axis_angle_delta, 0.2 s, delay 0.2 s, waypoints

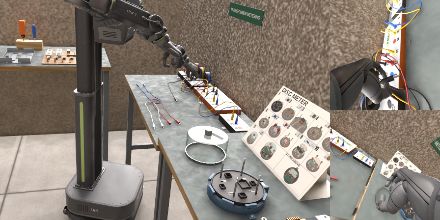R 396 -342 352, 0 0 -100, 98 17 0, 12, tips 14 22 91, 14 57 92, 5 37 62, -8 34 55, -18 33 50. L 459 335 101, 14 35 -93, -95 31 -2, 2, tips 14 -28 90, 17 -47 92, 5 -38 52, -8 -36 47, -18 -35 43. Base. Camera 539 -1632 731, -11 91 -40, 98 16 8

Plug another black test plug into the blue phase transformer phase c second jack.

right position: 0.0 0.0 0.0; rotation: -0.83 0.49 0.26 0.5; gripper: 1.2; thumb: 0.0 -0.1 0.0; index: 0.1 0.0 0.0; middle: 0.0 0.0 0.0; ring: 0.0 0.0 0.0; little: 0.0 0.0 0.0
left position: 1.0 3.2 1.0; rotation: 0.66 -0.34 -0.67 20.3; gripper: 0.0; thumb: 0.1 -0.8 -0.3; index: 0.1 0.8 -0.4; middle: 0.0 0.0 0.0; ring: 0.0 0.1 0.1; little: 0.0 0.0 0.0
base: 0.0 0.0 0.0
